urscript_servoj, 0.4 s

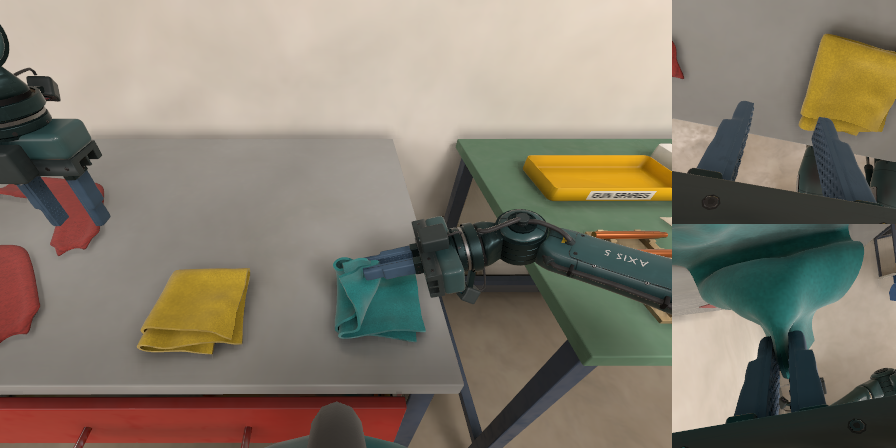R joints 60 53 -78 103 -37 41 -82, 434 -53 267, -1 95 -30, -100 -1 0, 9. L joints 127 63 -119 103 107 -91 36, 436 336 368, 0 0 -100, 1 -100 0, 45. Torso joints 325. Base. Head 0 41. Camera 113 0 636, 75 0 -66, 0 -100 0
servoj([1.0535, 0.9203, -1.3681, 1.7897, -0.6514, 0.7149, -1.4358]) # right
rq_move(235) # right
servoj([2.2237, 1.0958, -2.0758, 1.7903, 1.8660, -1.5922, 0.6312]) # left
rq_move(150) # left
set_torso([0.325])
set_base([0.000, 0.000, 0.0000])
set_head([0.0017, 0.7202])

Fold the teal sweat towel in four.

servoj([0.7725, 0.8928, -1.1924, 1.6136, -0.3632, 0.8979, -1.8439]) # right
rq_move(242) # right
servoj([2.2222, 1.0961, -2.0768, 1.7915, 1.8642, -1.5903, 0.6318]) # left
set_torso([0.326])
set_base([0.000, 0.000, 0.0001])
